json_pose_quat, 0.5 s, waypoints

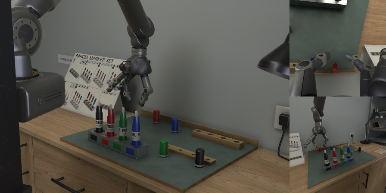R 656 -112 144, 3 7 -100, 42 90 8, 45, tips 0 -35 176, 30 125 157, 0 33 178, -30 125 157. Base. Camera -653 -564 480, 93 29 -23, 31 -95 2
{"arm": {"position": [0.656, -0.112, 0.144], "rotation": [0.004, 0.217, 0.975, 0.039], "gripper": 0.045, "thumb": [0.000, -0.035, 0.176], "index": [0.030, 0.125, 0.157], "middle": [0.000, 0.033, 0.178], "ring": [-0.030, 0.125, 0.157]}, "base": [0.000, 0.000, 0.000]}

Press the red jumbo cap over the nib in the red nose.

{"arm": {"position": [0.777, -0.168, 0.097], "rotation": [0.008, 0.217, 0.976, 0.030], "gripper": 0.046, "thumb": [0.000, -0.036, 0.175], "index": [0.030, 0.125, 0.156], "middle": [0.000, 0.034, 0.178], "ring": [-0.030, 0.124, 0.157]}}
